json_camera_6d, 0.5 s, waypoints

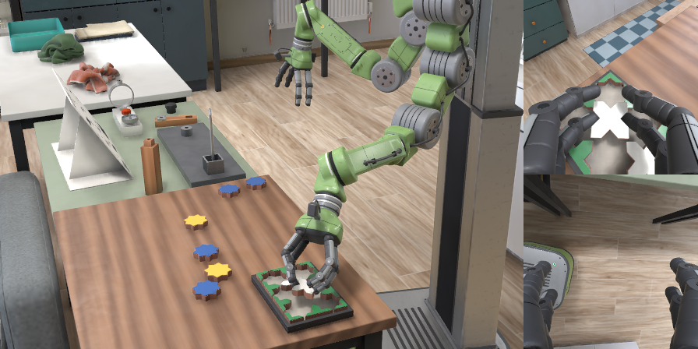R 97 -259 2338, -17 88 45, -41 -48 78, 126, tips 18 -74 147, 18 74 147, -18 74 147, -18 -74 147. L 84 210 1450, -30 88 -36, -91 -14 39, 22, tips 18 19 146, 18 -19 147, -18 -22 148, -18 22 147. Base. Camera 852, -3 -91 -41
{"right": {"position": [0.097, -0.259, 2.338], "rotation": [-0.896, 0.053, -0.441, -0.410, -0.481, 0.775], "gripper": 0.126, "thumb": [0.018, -0.074, 0.147], "index": [0.018, 0.074, 0.147], "middle": [-0.018, 0.074, 0.147], "ring": [-0.018, -0.074, 0.147]}, "left": {"position": [0.084, 0.210, 1.450], "rotation": [-0.291, -0.447, -0.846, -0.910, -0.144, 0.390], "gripper": 0.022, "thumb": [0.018, 0.019, 0.146], "index": [0.018, -0.019, 0.147], "middle": [-0.018, -0.022, 0.148], "ring": [-0.018, 0.022, 0.147]}, "base": [0.000, 0.000, 0.000]}

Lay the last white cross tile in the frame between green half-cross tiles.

{"right": {"position": [0.098, -0.259, 2.338], "rotation": [-0.896, 0.052, -0.441, -0.409, -0.481, 0.775], "gripper": 0.126, "thumb": [0.018, -0.074, 0.147], "index": [0.018, 0.074, 0.147], "middle": [-0.018, 0.074, 0.147], "ring": [-0.018, -0.074, 0.147]}, "left": {"position": [0.084, 0.215, 1.450], "rotation": [-0.288, -0.451, -0.844, -0.911, -0.141, 0.387], "gripper": 0.027, "thumb": [0.018, 0.022, 0.146], "index": [0.018, -0.021, 0.147], "middle": [-0.018, -0.010, 0.142], "ring": [-0.018, 0.011, 0.142]}, "base": [0.000, 0.000, 0.000]}
